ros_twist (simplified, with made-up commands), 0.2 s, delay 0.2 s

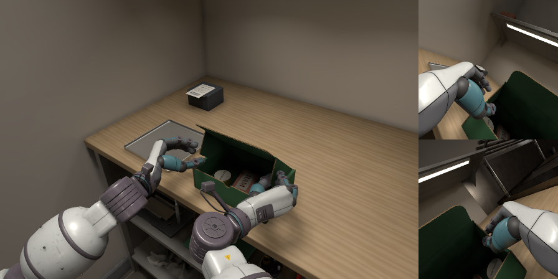R 748 -99 123, 89 36 -27, 42 -89 19, 1, tips 24 47 153, 30 71 157, 6 65 153. L 714 136 128, 85 -44 -29, -50 -84 -20, 36, tips 22 -30 153, 30 -86 155, 5 -87 154. Base. Camera 188 -345 660, 64 52 -56, 60 -80 -5

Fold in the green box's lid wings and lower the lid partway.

right_twist: {linear: {x: 0.000, y: 0.000, z: 0.000}, angular: {x: 0.00, y: 0.00, z: 0.00}}
right_gripper: {position: 0.000}
right_thumb: {thumb_x: 0.000, thumb_y: 0.000, thumb_z: 0.000}
right_index: {index_x: 0.000, index_y: 0.000, index_z: 0.000}
right_middle: {middle_x: 0.000, middle_y: 0.000, middle_z: 0.000}
left_twist: {linear: {x: -0.059, y: -0.049, z: 0.077}, angular: {x: 0.67, y: 0.04, z: -0.11}}
left_gripper: {position: 0.037}
left_thumb: {thumb_x: 0.000, thumb_y: 0.000, thumb_z: 0.000}
left_index: {index_x: 0.000, index_y: 0.000, index_z: 0.000}
left_middle: {middle_x: 0.000, middle_y: 0.000, middle_z: 0.000}
cmd_vel: {linear: {x: 0.000, y: 0.000}, angular: {z: 0.00}}
